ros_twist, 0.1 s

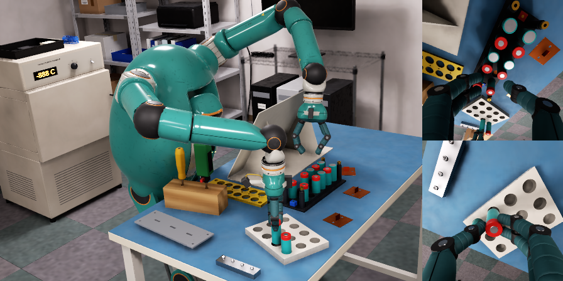R 529 -334 85, 0 0 -100, -40 92 0, 16, tips 0 -17 145, 12 15 146, -12 17 146. L 492 23 149, 1 -23 -97, 98 21 -4, 33, tips 0 26 146, 12 -24 147, -12 -25 147. Base. Camera 1053 -1454 793, -50 79 -35, 86 50 -8

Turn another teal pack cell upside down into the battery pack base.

right_twist: {linear: {x: 0.005, y: 0.018, z: 0.219}, angular: {x: 0.12, y: -0.01, z: 0.00}}
right_gripper: {position: 0.002}
right_thumb: {thumb_x: 0.000, thumb_y: 0.000, thumb_z: 0.000}
right_index: {index_x: 0.000, index_y: 0.000, index_z: 0.000}
right_middle: {middle_x: 0.000, middle_y: 0.000, middle_z: 0.000}
left_twist: {linear: {x: 0.017, y: -0.034, z: 0.097}, angular: {x: -0.70, y: -0.06, z: -0.08}}
left_gripper: {position: 0.033}
left_thumb: {thumb_x: 0.000, thumb_y: 0.000, thumb_z: 0.000}
left_index: {index_x: 0.000, index_y: 0.000, index_z: 0.000}
left_middle: {middle_x: 0.000, middle_y: 0.000, middle_z: 0.000}
cmd_vel: {linear: {x: 0.000, y: 0.000}, angular: {z: 0.00}}
